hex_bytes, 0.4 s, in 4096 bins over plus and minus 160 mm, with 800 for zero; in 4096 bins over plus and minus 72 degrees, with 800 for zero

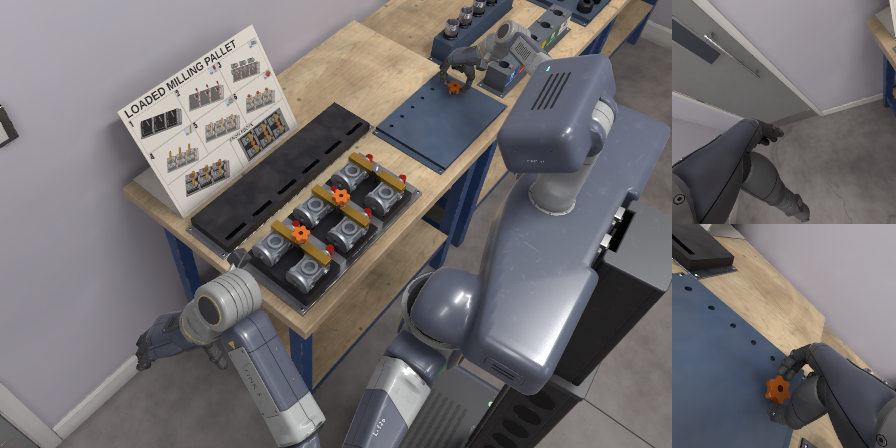R 380 1183 1364, 0 100 0, -82 0 57, 43, tips 15 17 125, 24 75 125, 6 75 125, -10 40 66, -21 39 59. L -210 943 414, 7 99 -13, 97 -10 -24, 96, tips 15 12 123, 21 -106 124, 4 -106 125, -13 -107 122, -28 -104 102. Base. Camera 1215, 3 81 59, 100 -3 0

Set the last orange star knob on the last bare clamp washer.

7FA80083B800800800B558028498008017B18007FF7B1800800800800800800800800800800800800800000800800800800800800800800800800800800800800800800800800
